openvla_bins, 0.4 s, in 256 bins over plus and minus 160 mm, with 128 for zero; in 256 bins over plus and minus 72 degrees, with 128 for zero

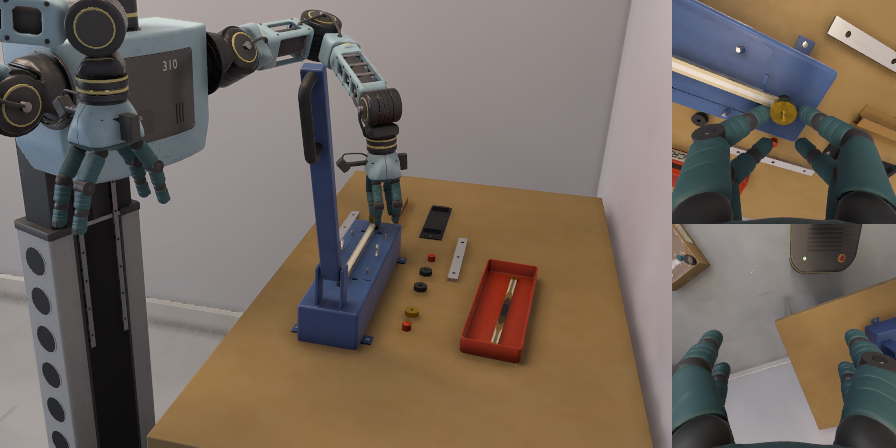R -279 -24 915, -3 92 38, 57 -30 77, 112, tips 19 -66 131, 19 66 131, -19 66 131, -19 -66 131. L 97 -21 1474, 6 92 39, -14 -38 91, 24, tips 19 20 131, 19 -20 131, -19 -19 131, -19 19 131. Base. Camera 640, 3 -92 -38

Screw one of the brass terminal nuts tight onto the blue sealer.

128 128 128 128 128 128 255 128 128 128 128 128 128 128 128 128 128 128 128 128 130 125 127 147 136 8 128 112 121 128 152 116 128 151 116 128 105 116 128 128 128
